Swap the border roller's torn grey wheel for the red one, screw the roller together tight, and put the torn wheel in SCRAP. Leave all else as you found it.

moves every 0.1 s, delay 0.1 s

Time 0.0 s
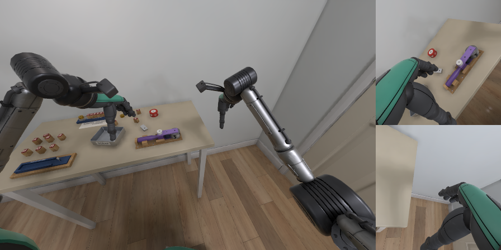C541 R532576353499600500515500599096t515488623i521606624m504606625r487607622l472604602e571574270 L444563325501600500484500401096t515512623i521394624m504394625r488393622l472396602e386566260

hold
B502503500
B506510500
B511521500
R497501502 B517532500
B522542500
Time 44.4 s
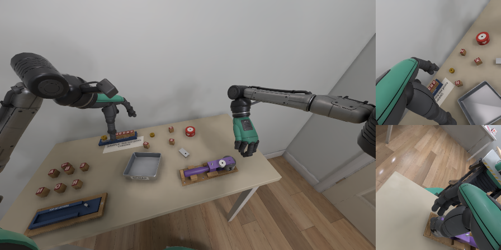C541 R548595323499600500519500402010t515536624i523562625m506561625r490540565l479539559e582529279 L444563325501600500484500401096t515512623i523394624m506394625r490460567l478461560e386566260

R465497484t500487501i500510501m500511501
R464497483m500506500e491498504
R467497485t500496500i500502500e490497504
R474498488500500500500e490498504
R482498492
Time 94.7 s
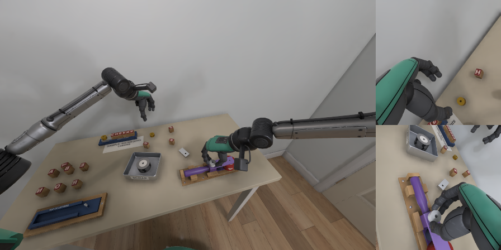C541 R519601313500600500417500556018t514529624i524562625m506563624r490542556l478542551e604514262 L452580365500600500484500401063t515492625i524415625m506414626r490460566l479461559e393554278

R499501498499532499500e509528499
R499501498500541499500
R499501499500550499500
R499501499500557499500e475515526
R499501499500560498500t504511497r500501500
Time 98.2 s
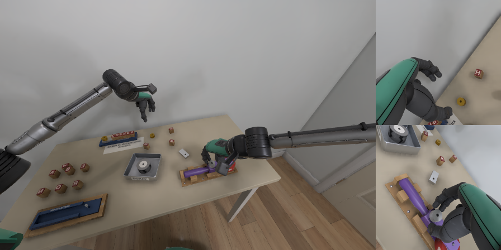C541 R518602313501600500431501573031t515524624i524570625m506570625r490540566l479539559e602513263 L452581365500600500484500401063t515492625i524415625m506414626r490460566l479461559e393553279

R500498504501473501500e505510499
R500500502500473500500e513532498
R501500500500469500500
R501502499500462500500e506544503
R500501500500453500500
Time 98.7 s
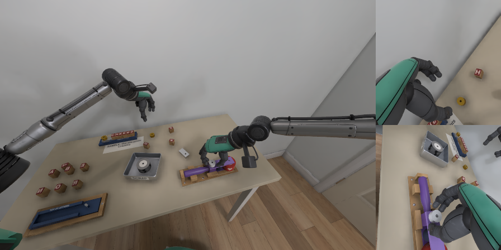C541 R518601313501600500404501528031t515524624i524570625m506570625r490540566l479539559e605521262 L452581365500600500484500401063t515492625i524415625m506414626r490460566l479461559e393553278

R500501500500446500500
R499499500500442501500
R499500500500441500500e460512530
R499499500500441500500
R499499500500440499500e450501528
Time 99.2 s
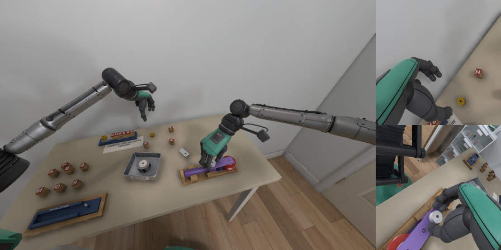C541 R519601313500600500423500436031t515524624i524570625m506570625r490540566l479539559e595536272 L452580365500600500484500401063t515492625i524415625m506414626r490460566l479461559e393553278

R499500500500440499500e450495524
R500499501501440499500e452490520
R500500501501440499500
R500499501501445498500t500504500i500495500m500495500e465492509
R500499500501455498500
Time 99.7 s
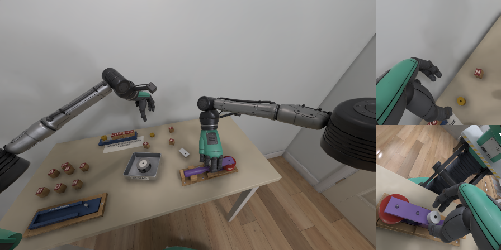C541 R518601313498600499526500404029t515525624i524569625m506568625r490540566l479539559e569534284 L452581365500600500484500401063t515492625i524415625m506414626r490460566l479461559e393553278

R501499501501469498500t500504500i500495500m500495500
R500500500500485499500t500499500i500495500m500495500
R500500500t500503499i499498499m500499499
Rt500508498i499497499m500499499r500500498l500500498
Rt500509498m500499499r500500497
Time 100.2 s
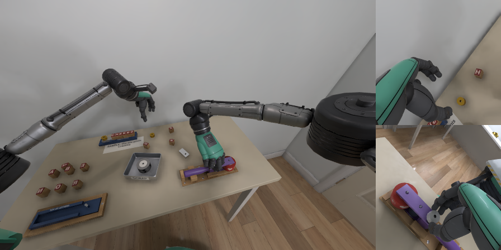C541 R518601313500600499552499415021t515527624i524563625m506563625r490540566l479539559e565533285 L452581365500600500484500401063t515492625i524415625m506414626r490460566l479461559e393553278

R500500500501507500500t500504499i500499499m500501500l501500497
R501500500501522500500t501505499i500497499m500499500r500500497e508501499
R501500500500538500500t501506499i499496499m500497499r500500497l501500498
R501500500500551500500t502507499i499495499l500500498e526505494
R501500499500558500500t502509498m500496499r500500497l500500498
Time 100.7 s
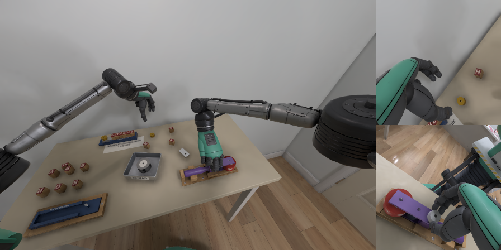C541 R518601314500600500517500401020t514528624i524563625m506563624r490540561l479539556e568533284 L452581365500600500484500401063t515492625i524415625m506414626r490460566l479461559e393553278

R501500499500561500500t503511498i499495499l500500498e545502484
R501500499500562500500r500501497l500501498
R502500499500562500500t503512497i499494498m499495498l500501498e551497474
R502501498500562501500i499493498r500501498
R501501498501561501500r500501498l500501499e545489468
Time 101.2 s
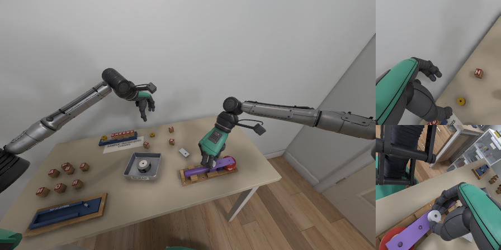C541 R519601313501600500421501438018t514529624i523563625m506562624r490541558l479540552e590534276 L452581365500600500484500401063t515492625i524415625m506414626r490460566l479461559e393553278

R501500498501559501500
R501500498500555501500e526475475
R500500499500549501500r499502499l500501499e512464484
R500500499500539501500
R500499498501531501500
